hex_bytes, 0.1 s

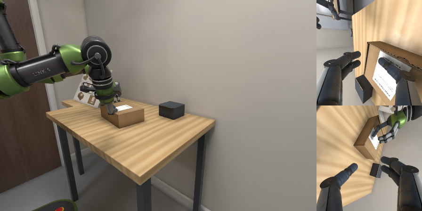R -171 152 593, -1 53 85, 0 -85 53, 53, tips 0 -36 146, 12 35 147, -12 34 147. L -230 209 778, 56 60 -57, -42 80 43, 40, tips 0 30 146, 12 -28 147, -12 -27 147. Base. Camera 325, 0 28 96, 100 0 0

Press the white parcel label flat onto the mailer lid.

80080080080080080093C800800800800800800800800800802828820800800800B008007EE7FF800800800800800800800800800
